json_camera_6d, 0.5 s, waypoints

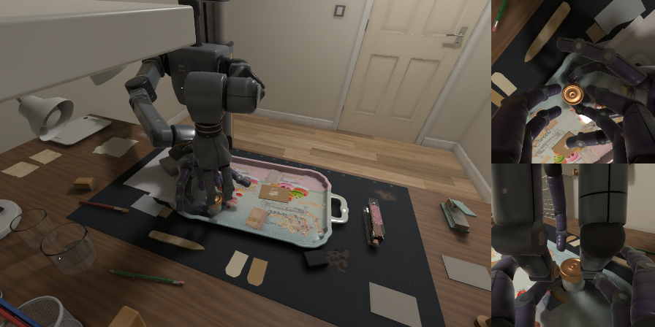R -88 97 643, 46 71 -54, -88 27 -40, 151, tips 22 -99 172, 22 93 174, -22 27 176, -22 -27 176. L -86 73 627, -3 81 59, -42 -55 73, 41, tips 22 30 176, 22 -30 176, -22 -30 176, -22 30 176. Camera 506, 3 -81 -59
{"right": {"position": [-0.088, 0.097, 0.643], "rotation": [0.137, -0.654, -0.744, -0.879, 0.266, -0.396], "gripper": 0.151, "thumb": [0.022, -0.099, 0.172], "index": [0.022, 0.093, 0.174], "middle": [-0.022, 0.027, 0.176], "ring": [-0.022, -0.027, 0.176]}, "left": {"position": [-0.086, 0.073, 0.627], "rotation": [-0.908, 0.225, -0.354, -0.419, -0.546, 0.726], "gripper": 0.041, "thumb": [0.022, 0.030, 0.176], "index": [0.022, -0.030, 0.176], "middle": [-0.022, -0.030, 0.176], "ring": [-0.022, 0.030, 0.176]}}

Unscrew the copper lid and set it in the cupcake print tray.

{"right": {"position": [-0.087, 0.098, 0.643], "rotation": [0.137, -0.654, -0.744, -0.879, 0.266, -0.396], "gripper": 0.151, "thumb": [0.022, -0.099, 0.172], "index": [0.022, 0.093, 0.174], "middle": [-0.022, -0.015, 0.157], "ring": [-0.022, 0.015, 0.156]}, "left": {"position": [-0.086, 0.092, 0.642], "rotation": [-0.909, 0.226, -0.351, -0.416, -0.551, 0.724], "gripper": 0.042, "thumb": [0.022, 0.031, 0.176], "index": [0.022, -0.030, 0.176], "middle": [-0.022, -0.031, 0.176], "ring": [-0.022, 0.031, 0.176]}}
